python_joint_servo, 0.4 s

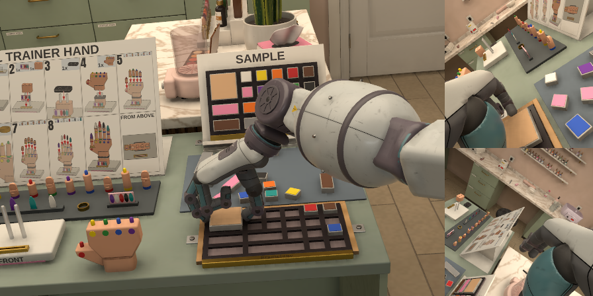R joints 119 54 -54 113 -103 105 -129, 647 -250 466, 0 0 -100, 100 0 0, 119, tips 21 -14 152, 30 130 154, 6 130 155. L joints 92 48 -84 109 37 -66 68, 752 156 -18, 3 0 -100, -100 4 -3, 35, tips 23 -20 141, 23 -96 143, 9 -55 82. Torso joints 471. Camera 718 1156 628, 2 -89 -45, -100 2 -10
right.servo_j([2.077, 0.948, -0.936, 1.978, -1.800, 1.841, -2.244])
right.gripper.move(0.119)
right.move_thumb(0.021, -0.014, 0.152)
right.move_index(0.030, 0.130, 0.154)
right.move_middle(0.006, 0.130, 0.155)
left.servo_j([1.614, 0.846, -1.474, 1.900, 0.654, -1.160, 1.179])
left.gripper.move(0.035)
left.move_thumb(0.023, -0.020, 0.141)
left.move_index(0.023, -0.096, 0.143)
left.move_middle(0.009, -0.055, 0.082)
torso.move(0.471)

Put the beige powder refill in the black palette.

right.servo_j([2.077, 0.947, -0.937, 1.976, -1.801, 1.841, -2.245])
left.servo_j([1.608, 0.843, -1.475, 1.894, 0.648, -1.154, 1.179])
left.move_thumb(0.023, -0.020, 0.142)
left.move_index(0.023, -0.097, 0.144)
